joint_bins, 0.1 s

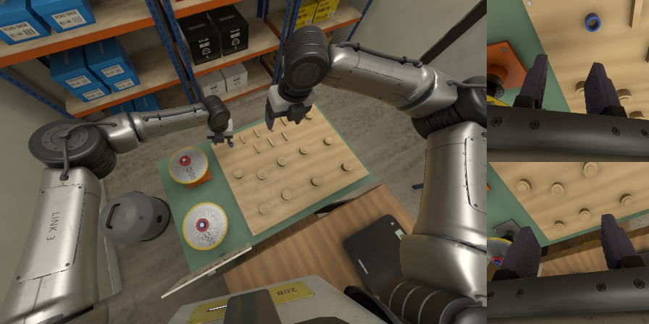R joints 89 43 -78 115 94 -101 71, 460 -170 313, 0 0 -100, 3 -100 0, 69. L joints 87 12 -109 81 90 -70 -120, 549 12 104, -1 0 -100, -16 -99 0, 44. Torso joints 392. Base. Camera 215 -11 687, 35 -7 -93, -19 -98 0

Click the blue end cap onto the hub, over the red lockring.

128 128 128 128 128 128 128 188 122 121 128 115 127 130 132 119 128 128 128 128
